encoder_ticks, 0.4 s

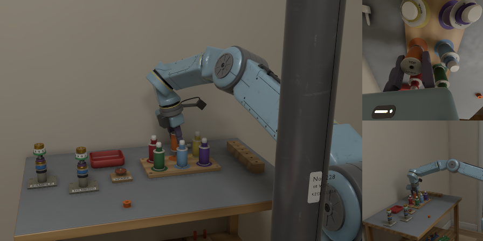R joints -2 68 26 44 -67 89 -105, 764 80 878, 6 -25 -97, -97 -25 0, 31. Torso joints 495. Base. Camera -416 413 1297, 92 -27 -28, -28 -96 0
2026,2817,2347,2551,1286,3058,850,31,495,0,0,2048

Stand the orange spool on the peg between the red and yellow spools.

2036,2839,2373,2562,1260,3034,880,27,495,0,0,2048
